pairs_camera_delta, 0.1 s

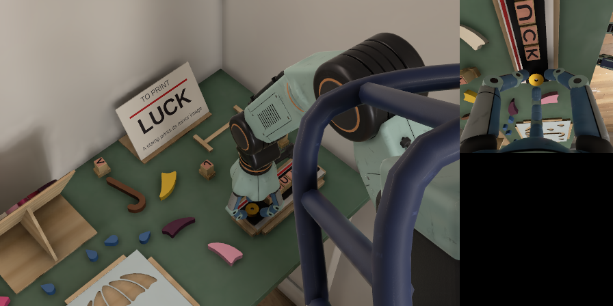R 45 106 1292, -1 59 81, 12 80 -59, 31, tips 0 -23 147, 21 12 147, -20 12 146. Camera 1152, 1 -59 -80

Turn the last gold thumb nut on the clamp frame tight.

position x=+0 y=+2 z=+2 rotation rx=+0.1 ry=-8.9 rz=-12.1 index index_x=+0 index_y=+0 index_z=+0 middle middle_x=+0 middle_y=+0 middle_z=+0
